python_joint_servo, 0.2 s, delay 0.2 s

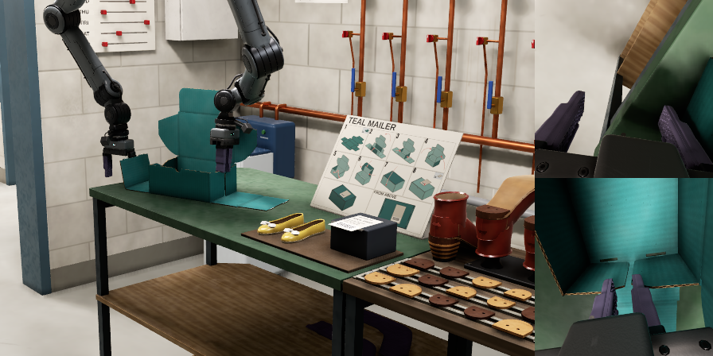R joints 16 16 -65 78 -63 -60 16, 232 -54 895, -12 -3 -99, 95 28 -12, 21. L joints -8 53 -63 86 -16 -33 98, 124 347 824, 0 0 -100, 27 -96 0, 90. Torso joints 729. Base. Camera -1323 -1802 1405, 69 69 -23, 71 -71 1
right.servo_j([0.277, 0.284, -1.135, 1.366, -1.103, -1.051, 0.271])
right.gripper.move(0.021)
left.servo_j([-0.135, 0.921, -1.106, 1.496, -0.277, -0.570, 1.711])
left.gripper.move(0.090)
torso.move(0.729)
base.move(0.000, 0.000, 0.000)

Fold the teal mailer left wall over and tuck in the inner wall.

right.servo_j([0.278, 0.288, -1.152, 1.354, -1.067, -1.040, 0.250])
right.gripper.move(0.023)
left.servo_j([-0.112, 0.919, -1.122, 1.575, -0.304, -0.652, 1.756])
torso.move(0.728)
